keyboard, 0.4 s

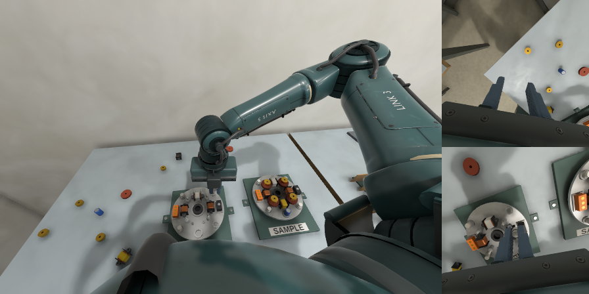R -18 391 238, -1 100 1, 100 1 3, 10. L -525 319 94, 0 100 0, 75 0 66, 40. Base. Camera 1300, 0 68 74, 100 0 0

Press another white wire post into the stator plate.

R> d4 f20 s64 q1 x10
